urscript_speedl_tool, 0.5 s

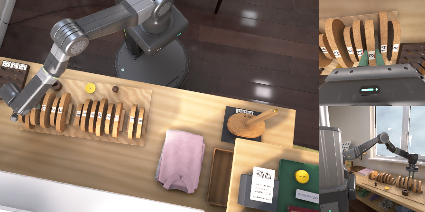R -587 1339 293, 0 100 0, -99 0 13, 20. Base. Camera 1478, 1 98 21, 100 -1 0

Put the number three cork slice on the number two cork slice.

speedl(in_tool([0.024, -0.044, -0.223, -0.07, 0.09, -0.06]), a=5)
rq_move(255)
set_base([0.000, 0.000, 0.000])
